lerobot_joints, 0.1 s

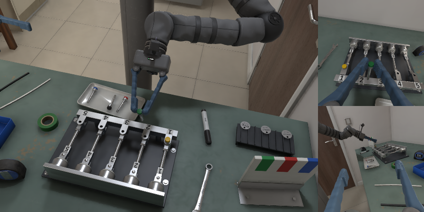R joints 8 65 -23 95 -49 78 -121, 451 -270 158, 16 98 -8, 99 -16 -2, 124. L joints 44 56 -62 130 35 -93 -78, 581 255 154, 85 8 -52, 8 -100 -2, 14. Camera 1017 443 738, -61 -19 -77, -34 94 4
{"right_j1.pos": 7.8, "right_j2.pos": 64.9, "right_j3.pos": -23.1, "right_j4.pos": 94.7, "right_j5.pos": -48.6, "right_j6.pos": 78.4, "right_j7.pos": -121.4, "right_grip.pos": 100, "left_j1.pos": 44.3, "left_j2.pos": 55.8, "left_j3.pos": -62.4, "left_j4.pos": 129.7, "left_j5.pos": 35.2, "left_j6.pos": -92.9, "left_j7.pos": -78.3, "left_grip.pos": 11}

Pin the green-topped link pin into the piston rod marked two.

{"right_j1.pos": 7.8, "right_j2.pos": 64.9, "right_j3.pos": -23.1, "right_j4.pos": 94.7, "right_j5.pos": -48.6, "right_j6.pos": 78.4, "right_j7.pos": -121.4, "right_grip.pos": 100, "left_j1.pos": 39.2, "left_j2.pos": 57.6, "left_j3.pos": -64.0, "left_j4.pos": 127.3, "left_j5.pos": 13.2, "left_j6.pos": -83.9, "left_j7.pos": -73.3, "left_grip.pos": 0}
